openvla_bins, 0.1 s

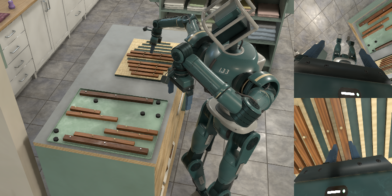R 36 -333 2373, -19 73 66, 24 -62 75, 35. L 127 1 1345, 1 78 63, -50 -54 68, 110. Base. Camera 1297, -1 -78 -63

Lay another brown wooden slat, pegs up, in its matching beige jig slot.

112 131 119 127 128 127 82 128 128 128 128 128 128 255 128 128 128
